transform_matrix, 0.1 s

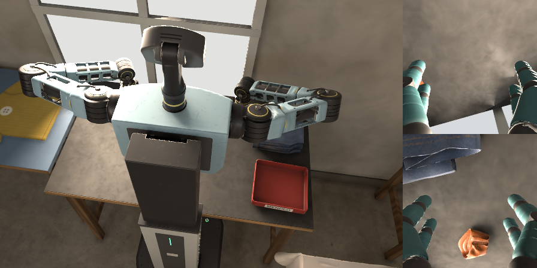R 345 -209 886, 0 0 -100, -98 20 0, 99, tips 18 -57 131, 19 57 131, -19 57 131, -19 -57 131. L 328 243 929, 0 -1 -100, 41 91 -1, 112, tips 19 66 131, 19 -66 131, -19 -66 131, -19 66 131. Base. Camera -549 -138 2048, 57 6 -82, 13 -99 2
right matrix: -0.200 -0.980 0.001 0.345 -0.980 0.200 -0.002 -0.209 0.002 -0.001 -1.000 0.886; gripper: 0.099; thumb: 0.018 -0.057 0.131; index: 0.019 0.057 0.131; middle: -0.019 0.057 0.131; ring: -0.019 -0.057 0.131
left matrix: -0.910 0.414 0.002 0.328 0.414 0.910 -0.009 0.243 -0.006 -0.008 -1.000 0.929; gripper: 0.112; thumb: 0.019 0.066 0.131; index: 0.019 -0.066 0.131; middle: -0.019 -0.066 0.131; ring: -0.019 0.066 0.131
base: 0.000 0.000 0.000

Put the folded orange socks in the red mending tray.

right thumb: 0.018 -0.057 0.132; index: 0.019 0.058 0.132; middle: -0.019 0.057 0.132
left matrix: -0.911 0.413 0.001 0.327 0.413 0.911 -0.001 0.290 -0.001 0.000 -1.000 0.931; thumb: 0.019 0.066 0.132; ring: -0.019 0.066 0.132
